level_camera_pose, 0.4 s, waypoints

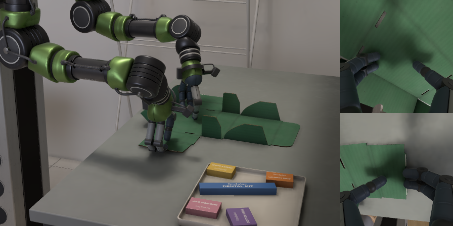R -7 552 1256, 7 99 15, -35 16 -92, 29, tips 0 -26 129, 12 19 129, -12 20 128. L 69 544 1484, 2 100 -2, 24 -3 -97, 63, tips 0 40 139, 12 -38 140, -12 -42 140. Base. Camera 558, 1 35 94, 100 -2 0
R498638564507599515465516408029t500500500i500500500m500500500 L517636621502600498524497403063t500500500i500500500m500500500 B500500500

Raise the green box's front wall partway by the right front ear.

R499637567507599515465516408035i500506502m500506503 L517639621502600496523495403064i500497501m500503503
